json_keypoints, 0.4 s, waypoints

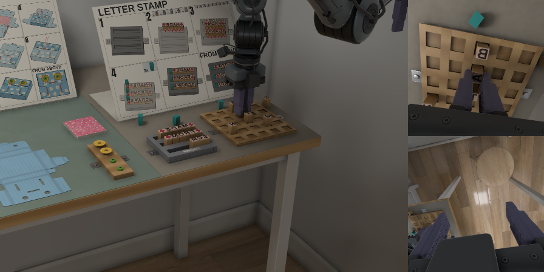R 617 -31 317, 0 0 -100, 0 -100 0, 94. L 392 291 35, 0 0 -100, 100 0 0, 16. Base. Camera -544 -1035 794, 47 75 -46, 86 -50 5
{"right": {"points": [617.1, -31.1, 436.8, 617.1, 25.9, 316.7, 617.1, -88.1, 316.8]}, "left": {"points": [392.5, 290.4, 155.3, 410.1, 290.6, 35.3, 374.5, 290.7, 35.4]}, "base": [0.0, 0.0, 0.000]}

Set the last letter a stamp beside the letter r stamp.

{"right": {"points": [617.1, -31.1, 436.7, 617.1, 25.9, 316.7, 617.1, -88.1, 316.7]}, "left": {"points": [392.3, 290.4, 161.3, 406.1, 290.6, 41.3, 378.3, 290.6, 41.3]}, "base": [-0.1, 0.0, 0.000]}
